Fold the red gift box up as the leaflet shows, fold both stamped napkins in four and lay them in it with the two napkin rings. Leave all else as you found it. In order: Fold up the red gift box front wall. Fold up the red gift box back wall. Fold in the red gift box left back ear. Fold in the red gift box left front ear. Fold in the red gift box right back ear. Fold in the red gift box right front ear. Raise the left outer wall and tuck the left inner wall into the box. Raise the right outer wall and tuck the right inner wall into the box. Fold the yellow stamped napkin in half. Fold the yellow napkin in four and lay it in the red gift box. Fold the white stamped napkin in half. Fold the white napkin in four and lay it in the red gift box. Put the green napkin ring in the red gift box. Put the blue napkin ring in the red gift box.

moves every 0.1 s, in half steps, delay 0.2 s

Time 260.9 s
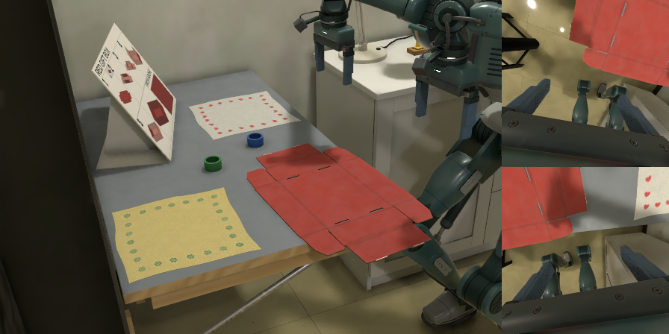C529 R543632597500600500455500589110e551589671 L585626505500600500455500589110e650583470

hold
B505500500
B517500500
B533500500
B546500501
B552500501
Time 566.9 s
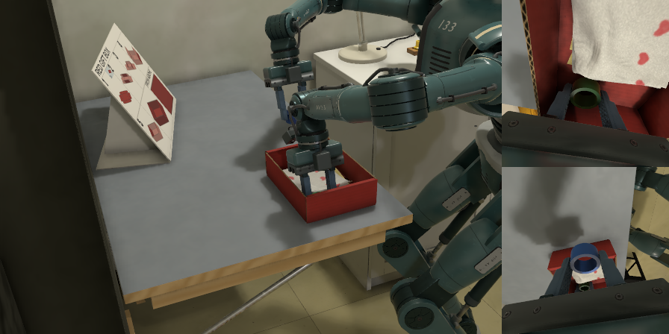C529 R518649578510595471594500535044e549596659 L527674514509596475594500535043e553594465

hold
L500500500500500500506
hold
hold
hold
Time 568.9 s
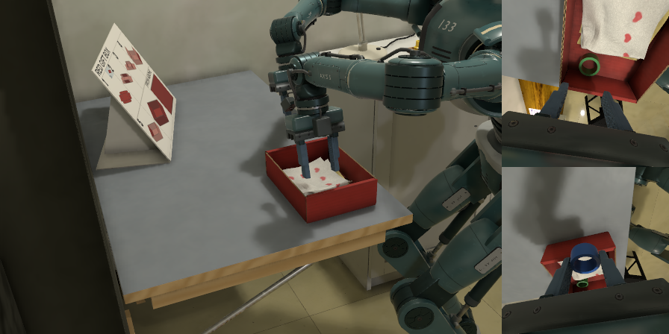C529 R522650569511595471594500535044e545596651 L527651511508597477594500535055e562585458

R530506429 L517486422511500504503
R529506430 L517484422511500504500
R529506430 L517484419511500504503
R529506430 L517484419511500504500
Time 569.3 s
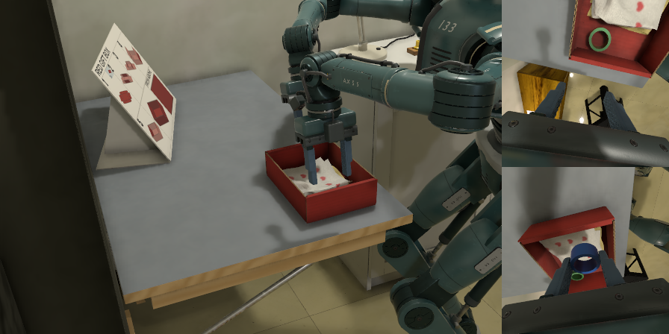C529 R528651553510595471594500535044e542596639 L531647495505599486594500535063e579590444

R530506429 L517484422511500504503
R530506429 L515484426511500504500
R530506432 L514486432509500505500
R527506435 L512490449507500502500
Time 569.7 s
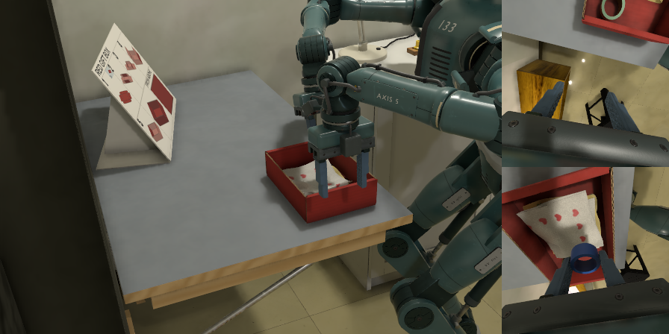C529 R535653538511595471594500535044e541596625 L535644478502600495594500535069e596597436

R525506439 L506494469
R519504454 L501498486501500502500
R513502471
R506500488
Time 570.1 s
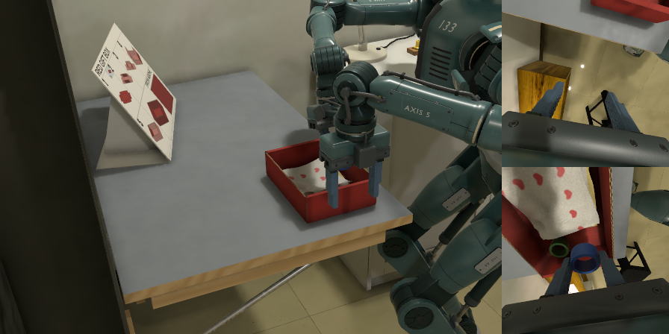C529 R540654524511595471594500535044e542597613 L537642468500600500594500534069e603600435

hold
hold
hold
R500504500
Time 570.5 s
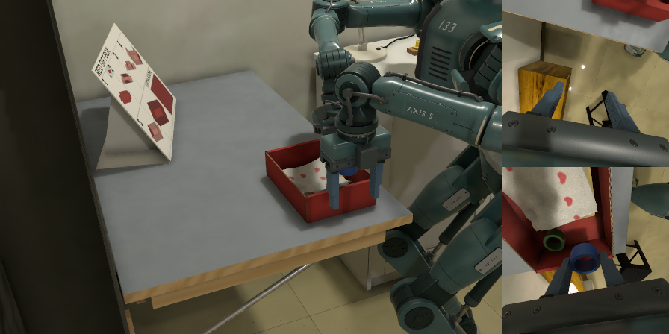C529 R541654522511595471594500535044e542597612 L537642468500600500594500534069e603600435

R500512500
R500524500
R500534497
R500540497
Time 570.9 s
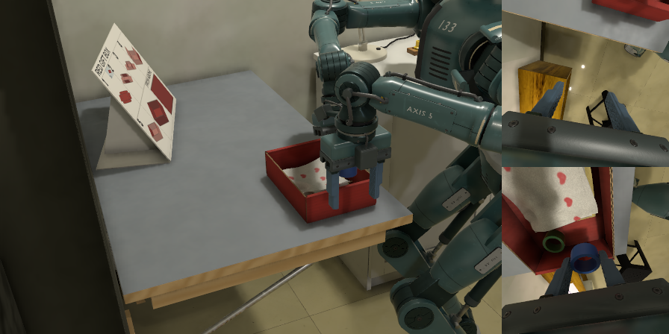C529 R541657522511595471594500535044e542598612 L537642468500600500594500534069e603600435

R500542500
R500540500e500514497
R499536498
R499530498
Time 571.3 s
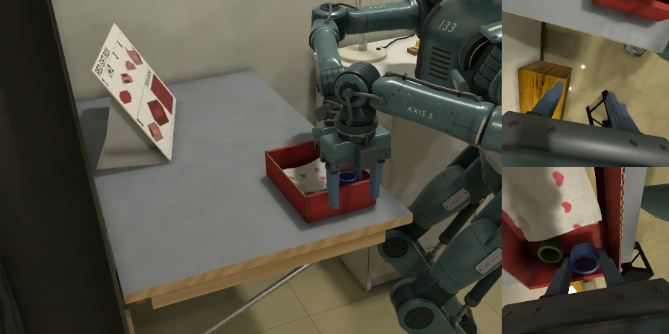C529 R542666521511595471594500535044e542603611 L537642468500600500594500534069e603600435

R500526500
R500520500
R500516500
R500512500
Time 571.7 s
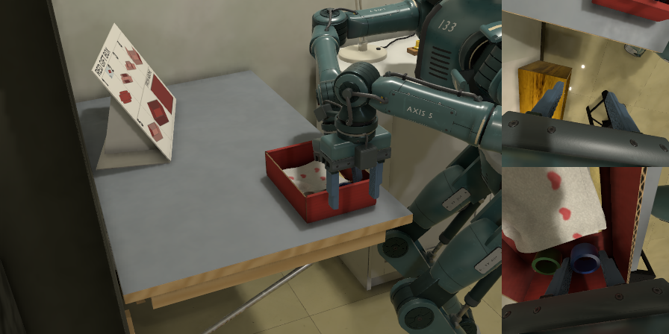C529 R541671521511595471594500535044e543605610 L537642468500600500594500534069e603600435

R500508500
hold
hold
R500500500500500500506
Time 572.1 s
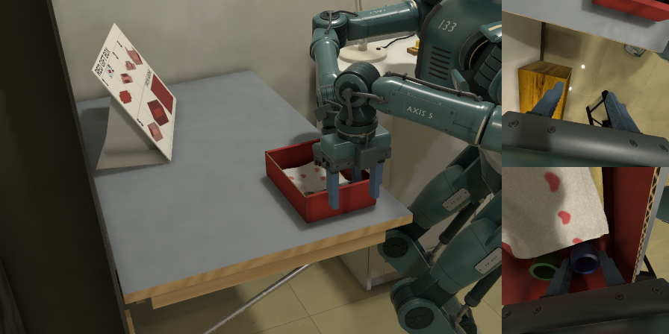C529 R541673521511595471594500535044e543606610 L537642468500600500594500534069e603600435

hold
hold
R500494500
R500486500
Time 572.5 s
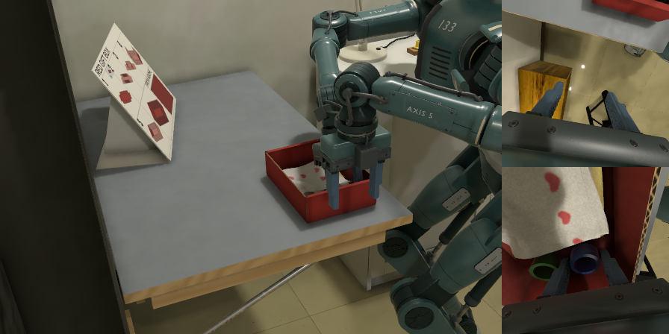C529 R541673521511595471594500535050e543606610 L537642468500600500594500534069e603600435

R500472503
R498460504
R498452504
R499448506500500500503
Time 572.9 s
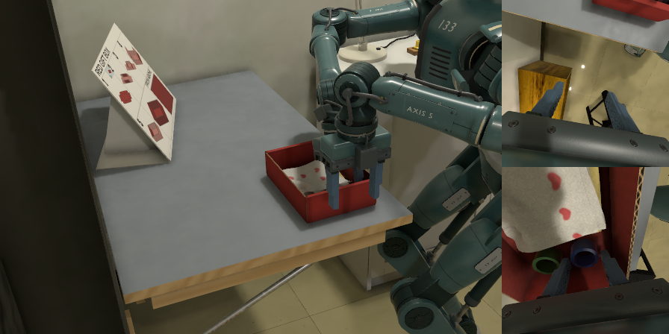C529 R541668522510595471594500535050e542603611 L537642468500600500594500534069e603600435

R496444508
R494444512500500500503
R492446522
R486452534502500499508
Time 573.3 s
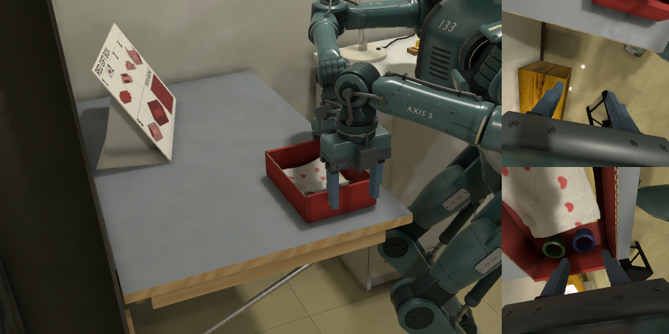C529 R541656523510595471594500534056e542597614 L537642468500600500594500534069e603600435

R480462552504500499500
R476474569506500501507
R472482577505500503500
R470484581507500502508
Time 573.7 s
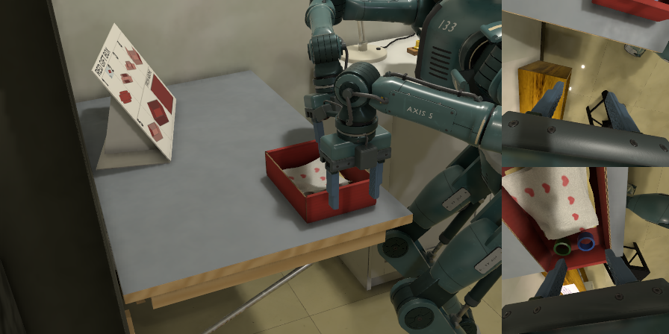C529 R537647534510596473594500534070e542593623 L537642468500600500594500534069e603600435

R469484582507500502500
R469484582507500502507
R470486584507500502500
R470484584506500501508
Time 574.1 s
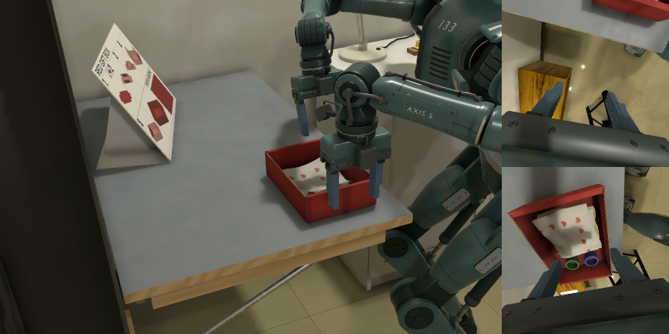C529 R530644552508597477594501534085e543590637 L537642468500600500594500534069e603600435

R469484582506500501500e517486556
R469484582507500502508
R470484581507500502500
R469484582507500502506
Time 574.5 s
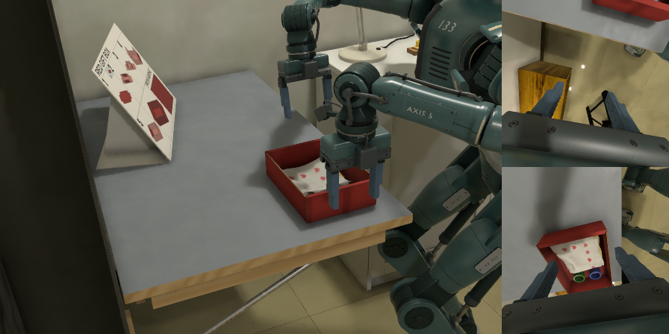C529 R523640570507598481594500534101e546588650 L537642468500600500594500534069e603600435

R469486579507500502500
R474486573506500501503
R482490554504500502500
R486494534
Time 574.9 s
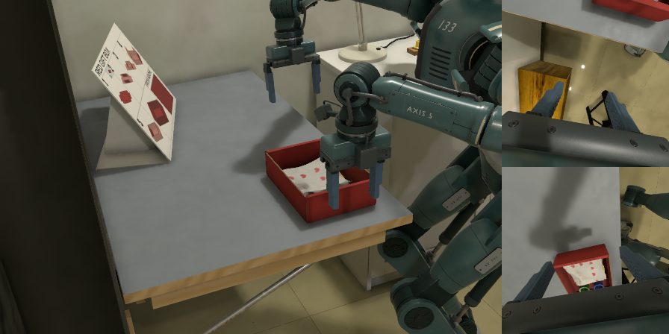C529 R517637587505599485594500534110e550587660 L537642468500600500594500534069e603600435

R494496515
R498498504
hold
hold
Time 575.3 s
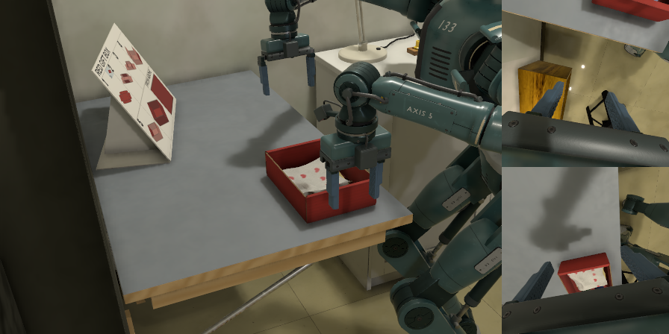C529 R515636592505599486594500535110e552587662 L537642468500600500594500534069e603600435

hold
hold
hold
hold
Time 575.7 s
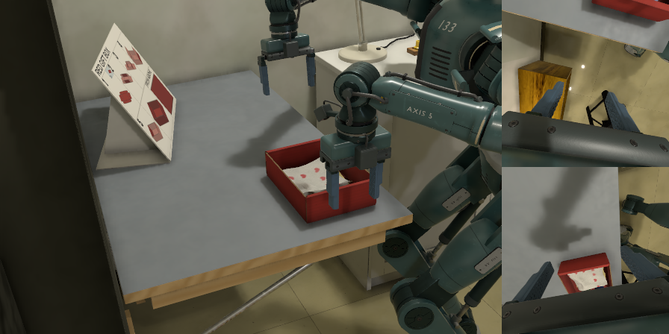C529 R515636592505599486594500534110e552587662 L537642468500600500594500534069e603600435

hold
hold
hold
hold
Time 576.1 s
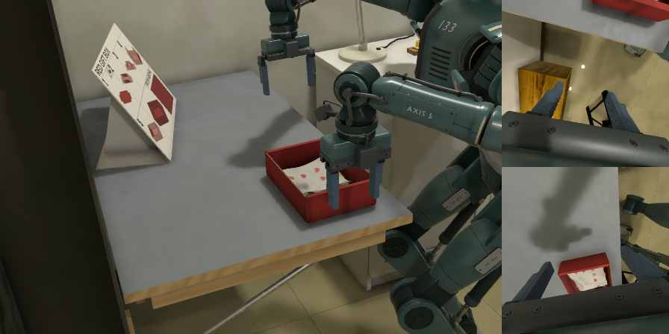C529 R515636592505599486594500534110e552587662 L537642468500600500594500534069e603600435

done
